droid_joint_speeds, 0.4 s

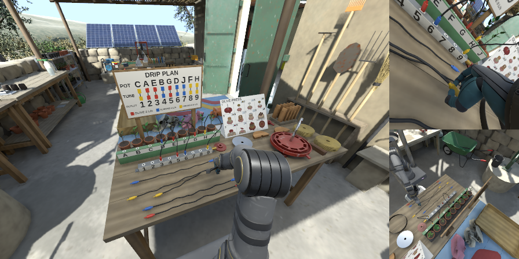R joints 37 16 13 125 -2 3 -10, 461 -162 882, -1 -6 -100, 97 -26 0, 2, tips 15 28 90, 15 49 92, 5 37 55. Torso joints 522. Base. Head -20 34. Camera 22 128 1513, 78 -28 -57, -34 -94 0

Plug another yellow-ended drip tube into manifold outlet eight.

[-1.47, 0.03, -1.36, -0.19, -0.11, 0.17, 1.46, 1.00, 0.000, 0.000, 0.000, 0.000, -0.002, -0.003, 0.000, 0.003, -0.005, 0.000, 0.000, 0.000, 0.000, 0.00, 0.00]
